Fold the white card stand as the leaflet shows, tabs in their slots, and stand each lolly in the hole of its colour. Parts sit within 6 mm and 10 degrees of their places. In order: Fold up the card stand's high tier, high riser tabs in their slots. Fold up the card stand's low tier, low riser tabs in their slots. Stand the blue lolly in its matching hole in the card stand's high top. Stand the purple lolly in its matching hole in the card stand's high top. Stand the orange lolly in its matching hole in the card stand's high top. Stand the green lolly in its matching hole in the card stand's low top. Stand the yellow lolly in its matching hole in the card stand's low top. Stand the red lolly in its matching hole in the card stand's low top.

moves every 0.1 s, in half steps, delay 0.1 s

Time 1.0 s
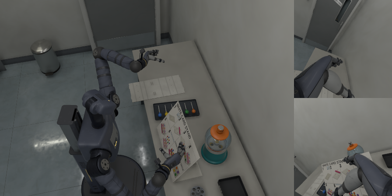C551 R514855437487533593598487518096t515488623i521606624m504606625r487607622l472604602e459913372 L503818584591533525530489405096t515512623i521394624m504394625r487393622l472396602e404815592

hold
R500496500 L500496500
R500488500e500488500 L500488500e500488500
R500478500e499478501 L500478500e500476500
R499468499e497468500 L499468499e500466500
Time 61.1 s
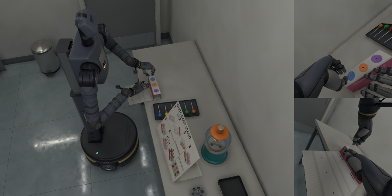C551 R463919591515597520556475579023t556604574i527643598m504639615r482644598l460622585e394884500 L481901622523597505405523481008t516461621i521439624m504436624r487432622l473429610e407876683

R583482458485480510500m500507493 L407524470506500462500m500497501e420498500
R557506474489486507500 L405524470508500465500
R528532487494494503500 L405526468508500465500
R509542495498498502500 L409530468508500463500
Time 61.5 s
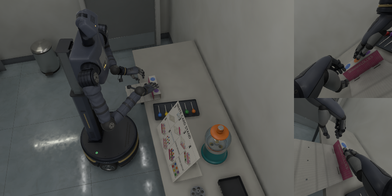C551 R479915584506599511547487588029t555604574i527643597m505652603r482645597l460622585e417880496 L465904617546588509413547482025t515473624i521433626m504433625r487432622l473430610e389876683

R506538499 L419534469508502463500e463506472
R520526502 L441548470508500463500e482516462
R536520506i500499501m500497504 L463564472508500465500e493524449
R550516507 L480576476506500466500e505528438
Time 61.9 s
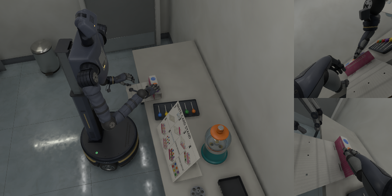C551 R482921583506599512545487588033t555604574i527645595m505657597r483647595l460622585e418879497 L446912609571569515433573486026t515473625i521433626m504433625r487432622l473430610e380878677

R550514507 L490576477505500468500e513530433
R544512505i498497504m498495507r499497503 L498562482505500476500
R536514504i498496505m498494507 L499544488504500484500
R522520500m498493508r499496504 L500522496
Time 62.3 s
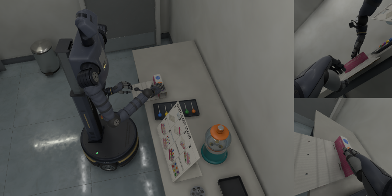C551 R491922585507599512544486589034t555604574i528646594m506658596r483647595l460622585e425879501 L443925605585551517451586490026t515473625i521433626m504433625r487432622l473430610e382884663

R508528497r499496504 L500508500
R500528496i498496505m498492509
Ri498495506r498496504
Rm497492510r498496505
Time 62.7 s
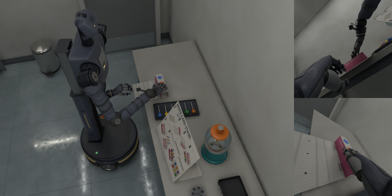C551 R495922586508599514544484588033t555604574i528646594m505657596r483646595l460622585e426878502 L442929604587546517455589490026t515473625i521433626m504433625r487432622l473430610e383885660

Ri497494506m497491510 L504502502500500500500
Ri497494507m497490511
Ri497493507m497489513r498496505 L504500500
Ri498493507m498489512r499495506
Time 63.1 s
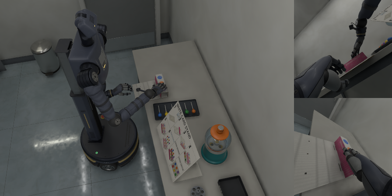C551 R495922586509599515544483588032t555604574i527645595m505657598r482646596l460622585e426878502 L442929604587546517455589490026t515473625i521433626m504433625r487432622l473430610e383885660

Ri498493508m498488513r499495506
Rm498488513
Ri498493507m498487514
Ri498493507m498486514
Rm498487513
Ri498493507
Ri498493507m498486514r499497503
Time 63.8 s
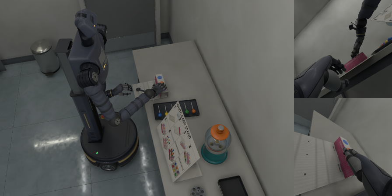C551 R495922587509598515544482588031t555604574i527643597m504655600r482644598l460622585e426878502 L443929604587546517455589490026t515473625i521433626m504433625r487432622l473430610e383885660

R499534492i498493508 L517500496
R497546492m498485514 L537500490500498500500
R493558489 L553500494500496502500
R493564489i497493508m498484515 L560500504
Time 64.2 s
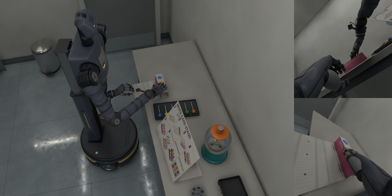C551 R495923587510598517544480588032t555604574i527645596m504656599r482645597l460622585e426879502 L447928602587546518455589490026t515473625i521433626m504433625r487432622l473430610e384885659

R493562489i498492509 L549500509499500510500
R493558491i498491510m498483517 L531500507496500522500
Rr499493508 L516498504493500531500
Rm498482519r500492509 L512498503492500535500
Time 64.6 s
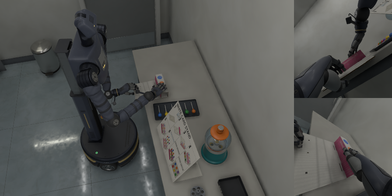C551 R495925587513597520544477587034t555604574i526647592m504658596r482648594l460622585e424879501 L455928603581555518446583488026t515473625i521433626m504433625r487432622l473430610e387885661

Ri499488513m498481520 L512498503492500537500
Ri499487514m499480520r500491510 L512498503492500537500
Rm499478522r500490511 L514498503492500537500
Ri499486515m499477522r500490511 L514498503492500537500
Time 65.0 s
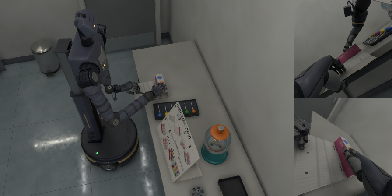C551 R495925587513597520544476587034t555604574i526647592m504658596r482648594l460622585e424879501 L456928604563577514425564483026t515473625i521433626m504433625r487432622l473430610e385883666

Ri499485515m499476522r500489511 L514498503492500537500
R493552489i499484516m499475523r501489512 L514498503492500537500e509498511
Ri499483516r501489511 L514498503492500537500e515500510
Rm499475522r501489511 L516500504492500539500t500496499m500500501
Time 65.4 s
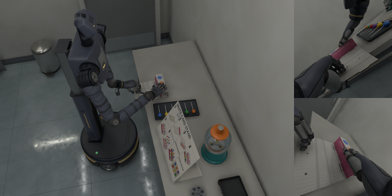C551 R495924587513597520544476587032t555604574i526645594m504656598r482646596l460622585e424879501 L456928604542590510412544481029t515477625i521432626m504432624r487432622l473430610e385882669

Ri499483516m499475523 L516502504492500539500t500494499
Rm499474523 L517502506492500539500t501492498
Ri500484515m499473523r501490510 L517502506492500541500t501490498m500500502
L518504504494500542500t501488498i500501500
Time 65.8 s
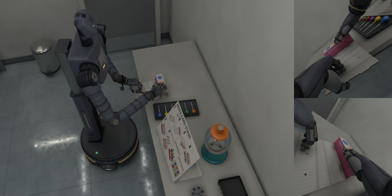C551 R495924587513597520544476587031t555604574i526644596m504655600r482645597l460622585e424879501 L457926604514599502403514479033t515481625i521433625m504433625r487432622l473430610e388883669

Ri500484515m500473523 L518504504494500542500t500489498i500501500m500499501r500505500l500506500
Rm500472523 L518504504494498542500t501486497i500503499m500500499e542508486
L520500504494498538500t501483496i500505499m500501499
Rr501491509 L523496507495500530500t501485497
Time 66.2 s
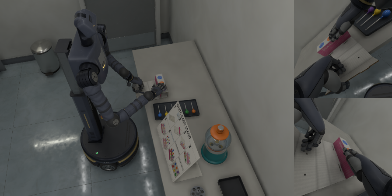C551 R495924587513597521544476587030t555604574i527643597m505655601r482644598l460622585e424879501 L458924604487599497403486479029t515478625i521434625m504434625r487436622l473435610e394884667

Rm499472523 L529494507498500518500t501482496i500505499r500501500
Rm499471523 L539496510t502482496i500504499m500501500
Ri499485514 L545500511502498496500
Rr501492509 L543506511503498488500t500497500i500494502m500498501r500495500l500495500
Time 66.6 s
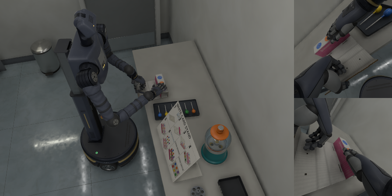C551 R495924587513597521544476586030t555604574i527643597m504654601r482644598l460622585e424879502 L462922605477597495405476480023t515475624i521439623m504435624r487437622l473435610e400885665

Rm499471523 L535510510506498483500t500498500
Ri499485513m499470523r501492508 L529510509506498483500t501493500
Rr501492508 L523508508503498486500t501486498
Lt501481498
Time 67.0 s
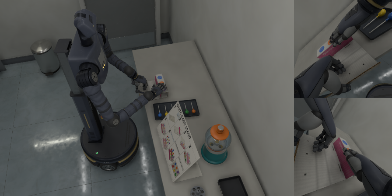C551 R495924587513597521544476586030t555604574i527643597m504654601r482644599l460622585e424879501 L465923605486599497403486480039t514487626i521433625m504433625r487433622l473431610e400885666

Lt501477497
Ri499486512r501493507 L517506506t501475497
Ri499487512 Lt501472496
Lt502471495
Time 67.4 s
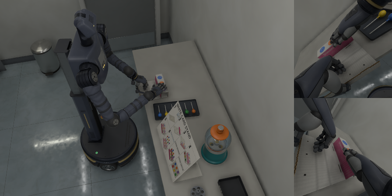C551 R495924587513597521544475586030t555604574i527642598m504654601r482644599l460622585e424879502 L466923606489599497403489480038t514486626i521433626m504433625r487432622l473430610e400885666

Rr501493506 Lt502471494
Ri499487512r501494506 Lt502473493
Lt503474493
Lt503475492
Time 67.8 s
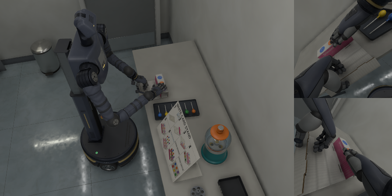C551 R495924587513597521544476586030t555604574i527643597m504654601r482644598l460622585e424879502 L466923606489599497403489480029t514477625i521433626m504433625r487432622l473430610e400885666

Ri499488512r501494506
Lt503476493
hold
Ri499488511
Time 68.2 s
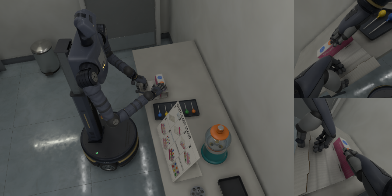C551 R495924587513597521544476586030t555604574i527643597m504654601r482644598l460622585e424879502 L466923606489599497403489480024t515472624i521433626m504433625r487432622l473430610e400885666

Ri499487512r501494506 Lt502484494
Ri499488511 Lt501489496
Rr500495505 Lt501494498
Lt501497499
